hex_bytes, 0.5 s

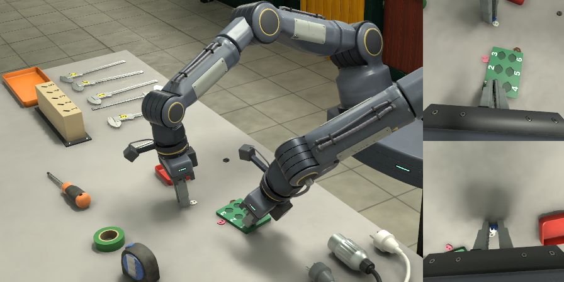R -113 791 1243, 10 99 3, -35 0 94, 15. L 29 781 1137, -39 82 42, 68 -4 73, 3. Camera 805, -3 46 89, 100 6 0

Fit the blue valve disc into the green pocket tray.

69B6F867C7D280E3B4E7A8077FE7F7800800800F05
